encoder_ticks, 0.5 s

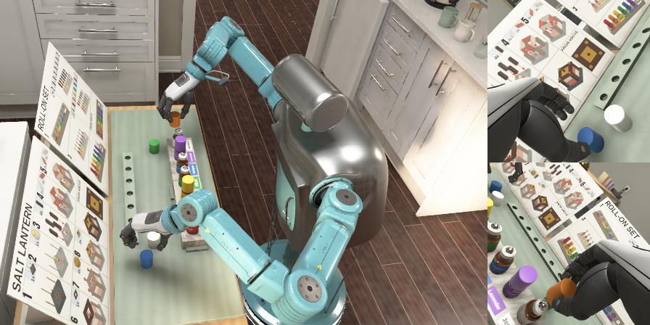R joints 140 55 -87 124 91 -78 52, 498 -169 169, 6 2 -100, 94 34 6, 25, tips 15 27 124, 21 66 125, 4 68 125. L joints 112 55 -76 106 76 -71 32, 612 224 91, 7 -3 -100, -93 35 -7, 49, tips 15 -15 124, 21 -79 125, 4 -78 125. Torso joints 137. Base. Camera 642 880 996, -25 -69 -68, -97 22 13
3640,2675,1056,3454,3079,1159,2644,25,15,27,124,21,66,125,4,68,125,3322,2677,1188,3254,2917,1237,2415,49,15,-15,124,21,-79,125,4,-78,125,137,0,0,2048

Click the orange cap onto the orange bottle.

3661,2410,1043,3386,3039,1159,2846,10,16,43,120,21,56,122,4,61,123,3303,2687,1180,3263,2900,1258,2418,49,15,-14,124,22,-80,125,4,-78,125,136,0,0,2048
